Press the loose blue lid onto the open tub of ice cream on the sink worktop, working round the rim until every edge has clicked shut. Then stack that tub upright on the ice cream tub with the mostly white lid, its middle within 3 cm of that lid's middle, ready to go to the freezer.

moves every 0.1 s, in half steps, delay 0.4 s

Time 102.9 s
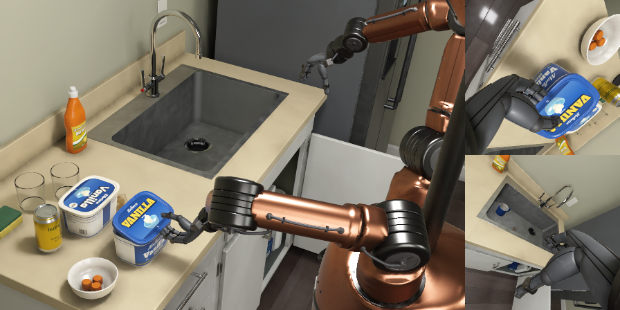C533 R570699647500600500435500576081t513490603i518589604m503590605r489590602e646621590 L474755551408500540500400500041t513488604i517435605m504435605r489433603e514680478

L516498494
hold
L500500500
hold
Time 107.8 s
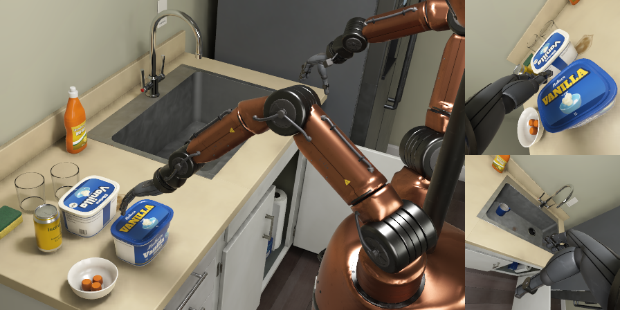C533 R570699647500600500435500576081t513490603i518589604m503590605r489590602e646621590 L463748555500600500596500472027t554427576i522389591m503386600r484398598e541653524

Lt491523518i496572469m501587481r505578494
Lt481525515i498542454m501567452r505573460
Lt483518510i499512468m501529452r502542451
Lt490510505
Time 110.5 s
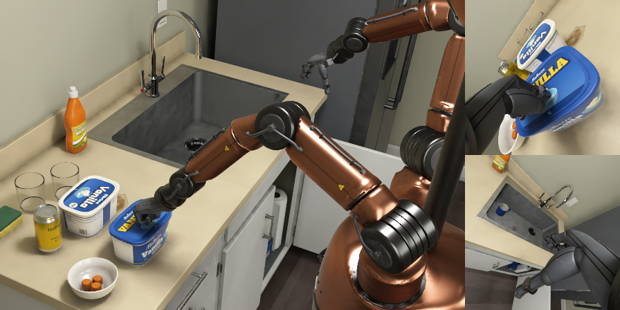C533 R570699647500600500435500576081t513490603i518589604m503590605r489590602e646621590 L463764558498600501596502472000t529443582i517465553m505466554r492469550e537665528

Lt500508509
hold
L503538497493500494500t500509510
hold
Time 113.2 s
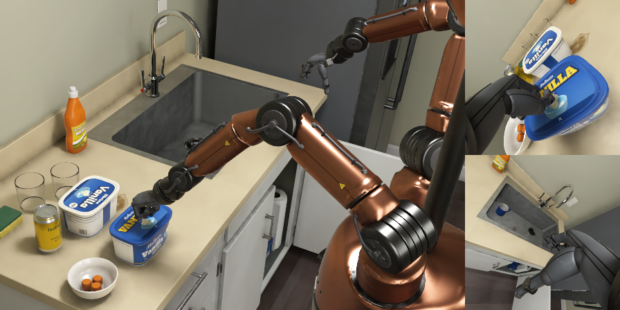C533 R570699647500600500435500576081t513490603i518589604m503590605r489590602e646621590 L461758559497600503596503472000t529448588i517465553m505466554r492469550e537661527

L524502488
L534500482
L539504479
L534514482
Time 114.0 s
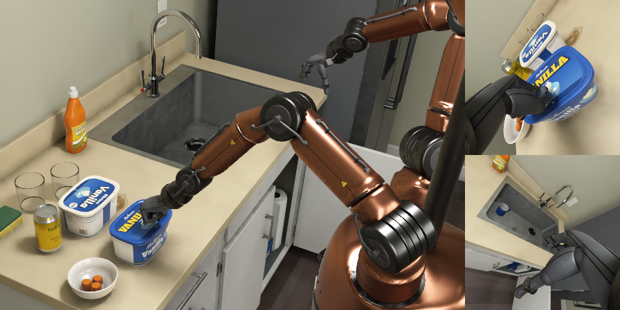C533 R570699647500600500435500576081t513490603i518589604m503590605r489590602e646621590 L468760555500600500596500472000t529446586i517465553m505466554r492469550e540657527

hold
L499514498t500503504
L499500498
L499486502t499504505
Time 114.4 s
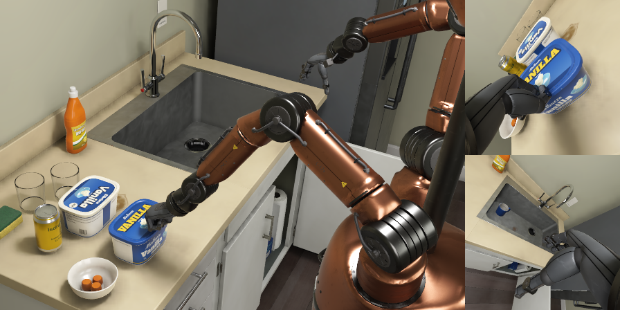C533 R570699647500600500435500576081t513490603i518589604m503590605r489590602e646621590 L471764554499600501596501472000t529443582i517465553m505466554r492469550e539659527

L499474510t499504505
L497472526
L496482545t500499500
L493494562
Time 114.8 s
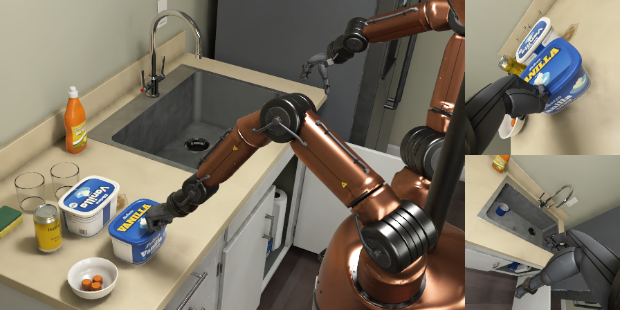C533 R570699647500600500435500576081t513490603i518589604m503590605r489590602e646621590 L471764554499600501596501472000t529443582i517465553m505466554r492469550e539659527

L488506573
L491516564
L497524532
L500528508
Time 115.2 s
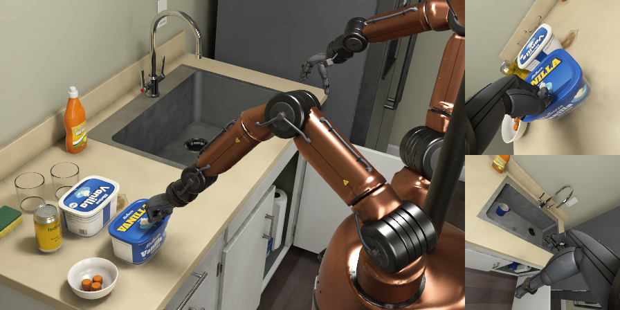C533 R570699647500600500435500576081t513490603i518589604m503590605r489590602e646621590 L470760559500600500596500472000t529447587i517465553m505466554r492469550e542658530

L501526498
L501526496
L501524496
L501516498
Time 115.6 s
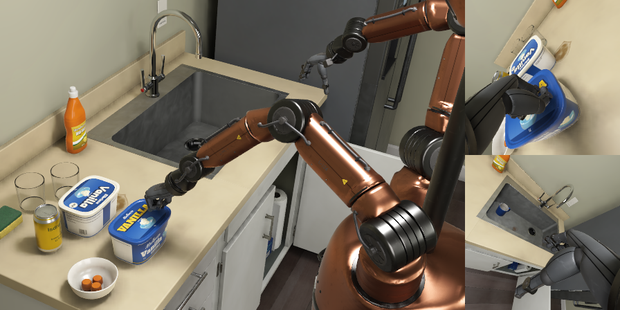C533 R570699647500600500435500576081t513490603i518589604m503590605r489590602e646621590 L469763571500600500596500472000t529446586i517465553m505466554r492469550e545667537

L501502498t500503504
L497488495
L490476491t500504505
L479472484t500502503
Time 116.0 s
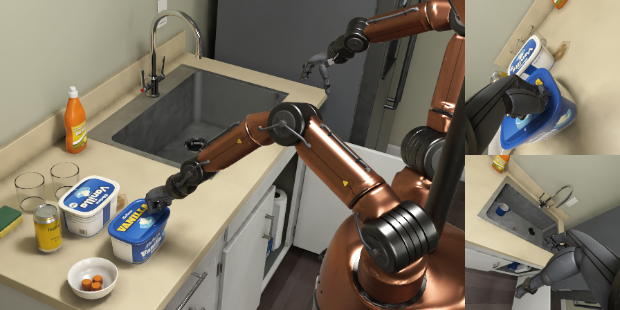C533 R571699647500600500435500576081t513490603i518589604m503590605r489590602e646621590 L469764572499600502596502472000t529443582i517465553m505466554r492469550e544669537

L463482475t500499500
L446496469
L434506461
L441514465t500499499
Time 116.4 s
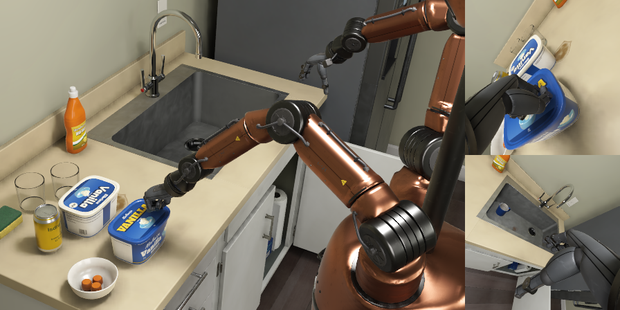C533 R570699647500600500435500576081t513490603i518589604m503590605r489590602e646621590 L467762571500600501596500472000t529446586i517465553m505466554r492469550e544667536

L472524482
L495528496
L502528501
L502528499t500501501
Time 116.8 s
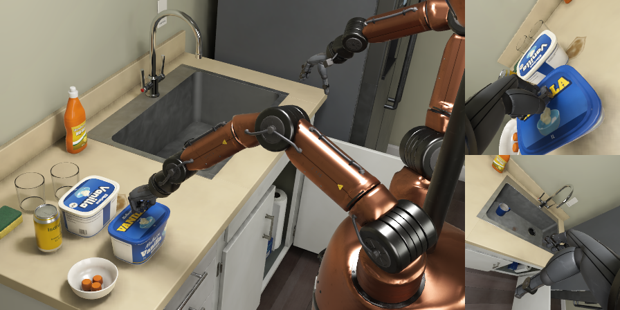C533 R570699647500600500435500576081t513490603i518589604m503590605r489590602e646621590 L457760565500600500596500472000t529446587i517465553m505466554r492469550e536669530

hold
L501518498
L501504498t500503504
L502490494
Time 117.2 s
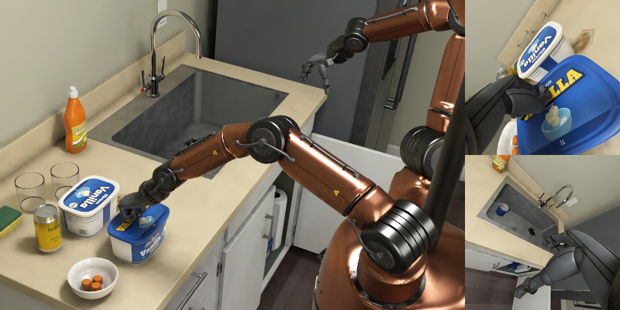C533 R571699647500600500435500576081t513490603i518589604m503590605r489590602e646621590 L453764562499600501596502472000t529443582i517465553m505466554r492469550e533674528

L504476486t499504505
L505472472t499503504
L506480456t499500500
L506494439t500499499
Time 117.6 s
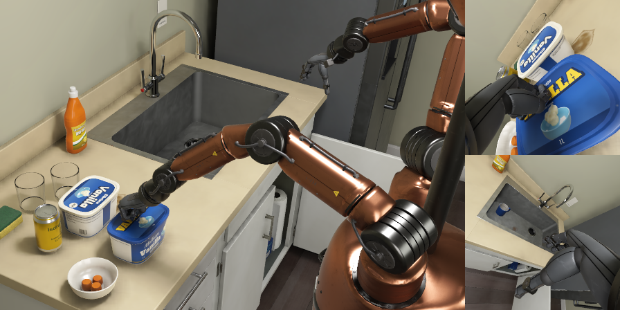C533 R570699647500600500435500576081t513490603i518589604m503590605r489590602e646621590 L453764562499600501596501472000t529443582i517465553m505466554r492469550e533673527

L505506427
L505516437t500499499
L503524466
L503528490
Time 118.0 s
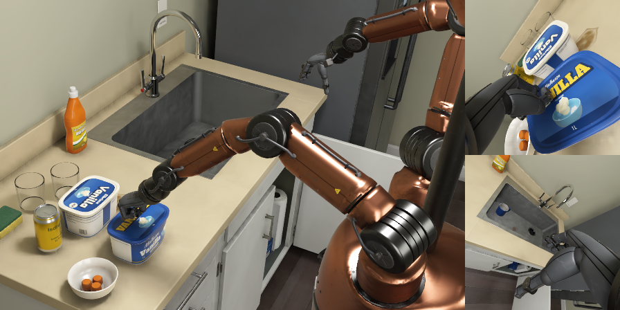C533 R570699647500600500435500576081t513490603i518589604m503590605r489590602e646621590 L453759557500600500596500472000t529447587i517465553m505466554r492469550e533667524

L502528501
L502526501
hold
L500516500
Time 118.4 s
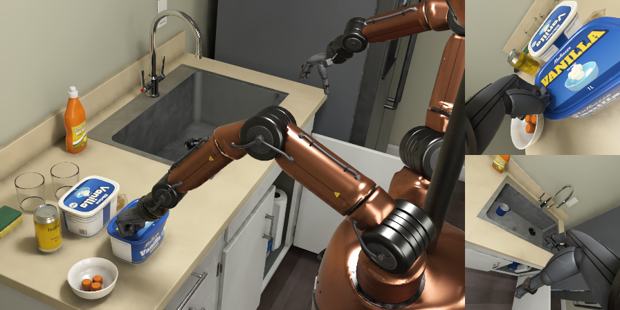C533 R570699647500600500435500576081t513490603i518589604m503590605r489590602e646621590 L454762544500600500596500472000t529446586i517465553m505466554r492469550e529663517

L500504500
L500488500497500497500
L500472500t500502504
L507462506t500501503
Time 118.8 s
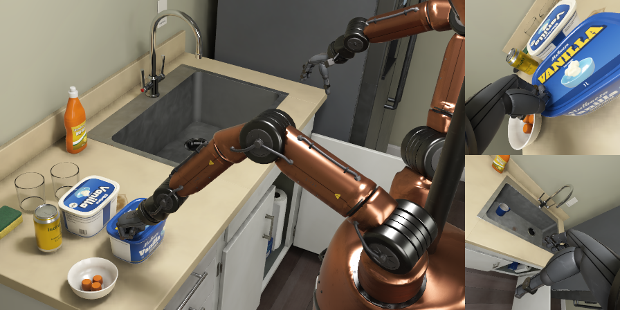C533 R571699647500600500435500576081t513490603i518589604m503590605r489590602e646621590 L454764545498600502596502472000t529443582i517465553m505466554r492469550e528665516

L518460517t500500501
L526462532t500499499
L531460539
L529462537
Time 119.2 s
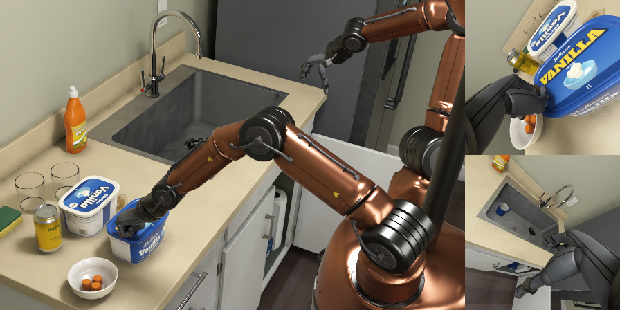C533 R570699647500600500435500576081t513490603i518589604m503590605r489590602e646621590 L454761545500600500596500472000t529445586i517465553m505466554r492469550e529662516

L523468529
L516478517
L508490508
hold
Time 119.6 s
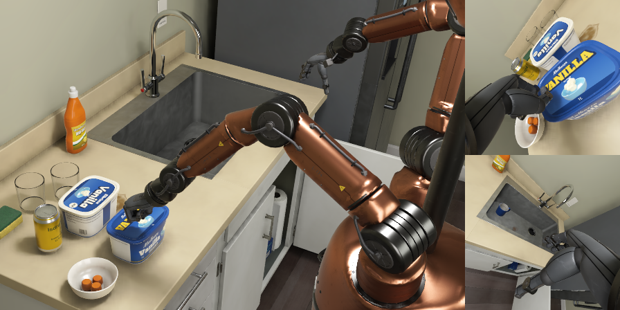C533 R570699647500600500435500576081t513490603i518589604m503590605r489590602e646621590 L459753551500600500596500472000t529446586i517465553m505466554r492469550e536656521

hold
hold
Lt500501501i500501503
Lt500514512i500500518m500500510r500500503
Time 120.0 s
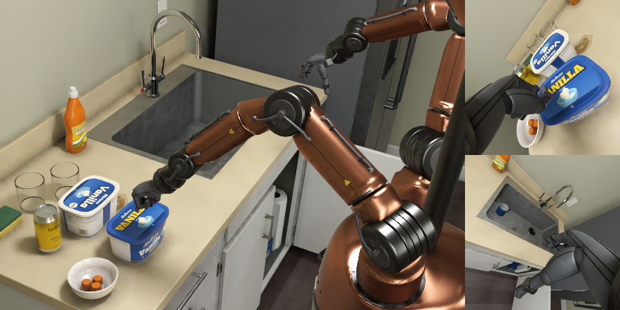C533 R570699647500600500435500576081t513490603i518589604m503590605r489590602e646621590 L463748555500600500596500472000t529445586i517465553m505466554r492469550e540653524

Lt495541521i502474543m500486533r499497524
Lt489569510i502437538m499453542r498469546
Lt485570492i502427516m499431528r498433539
Lt488549483i499451496m499436505r499429517
Lt495524486i498477490
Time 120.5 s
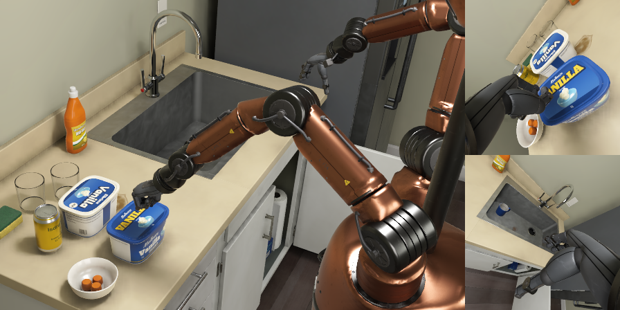C533 R570699647500600500435500576081t513490603i518589604m503590605r489590602e646621590 L463748555500600500596500472000t529448589i517466558m505466556r492469550e540653524

Lt499509493r500481493
Lt500503497r500489493
hold
hold
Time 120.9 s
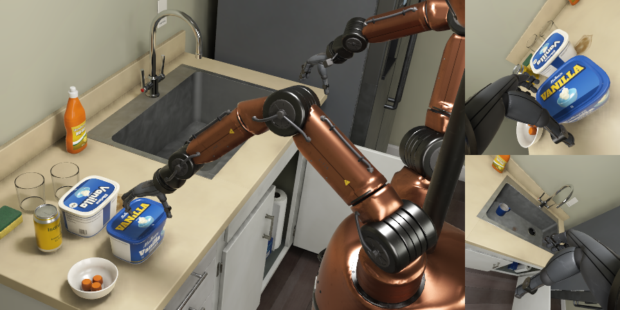C533 R570699647500600500435500576081t513490603i518589604m503590605r489590602e646621590 L463748555500600500596500472081t516523596i519398594m504404597r490413598e540653524

L492498512500508500500t497500500
L484498527500516500500t498500500
L483500531500518500500
L483502531500516500500
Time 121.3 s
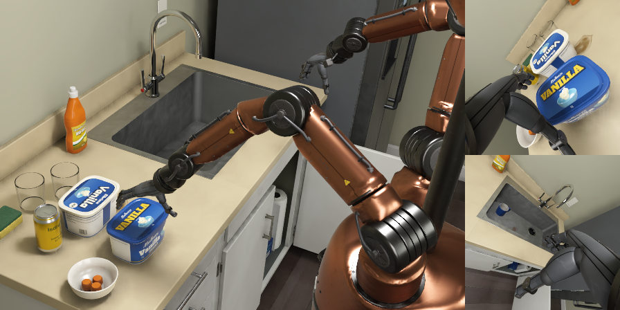C533 R570699647500600500435500576081t513490603i518589604m503590605r489590602e646621590 L463748555500600500596500472081t514532590i518390590m503390591r490390589e540653524

L486500527500514500500
L490498520500512500500
L495498509
hold
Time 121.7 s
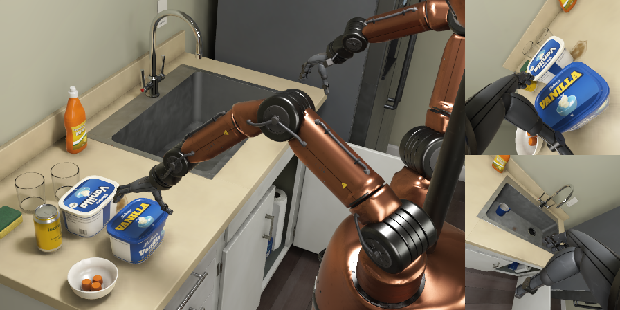C533 R570699647500600500435500576081t513490603i518589604m503590605r489590602e646621590 L460748560500600500592500462081t512531589i517390590m503390591r490389587e536656521

L500500500
hold
L500504500
L501522498
